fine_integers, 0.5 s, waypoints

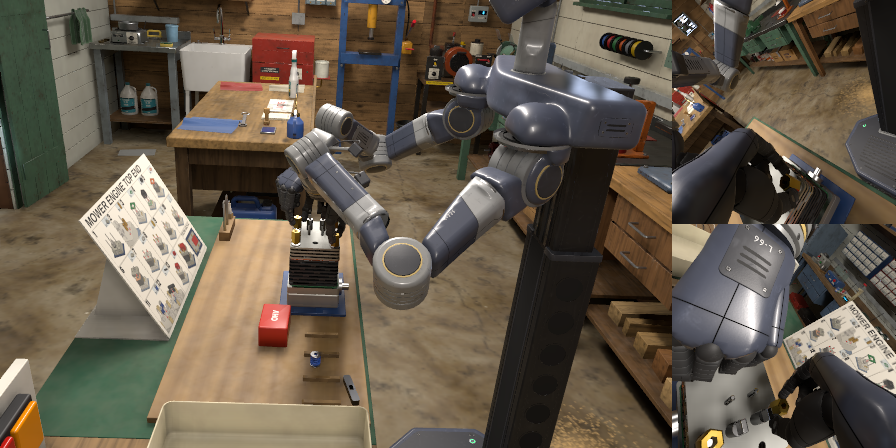R 485 -43 195, 0 1 -100, 74 67 0, 9, tips 14 29 124, 16 63 125, 6 44 68, -10 40 59, -22 40 54. L 401 40 196, 0 0 -100, 45 89 -1, 7, tips 15 -31 124, 16 -63 125, 7 -44 68, -10 -40 60, -22 -40 54. Base. Camera 456 1158 722, -4 -91 -41, -100 2 6
48490,-4335,19496,-12760,-28675,-73,925,1435,2931,12429,1558,6329,12496,611,4382,6821,-981,4000,5925,-2171,3987,5382,40059,3997,19573,-7280,-30534,80,703,1507,-3118,12409,1580,-6278,12472,657,-4366,6771,-955,-3984,5970,-2157,-4002,5411,0,0,0

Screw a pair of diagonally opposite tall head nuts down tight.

48485,-4344,19424,-12712,-28713,-12,1244,1494,2779,12436,1476,6663,12495,611,4395,7049,-977,4101,6286,-2072,3889,5703,40128,3956,19491,-7214,-30541,44,792,1536,-3145,12374,1574,-6384,12461,641,-4364,6679,-999,-4002,5904,-2057,-4036,5434,85,47,-6
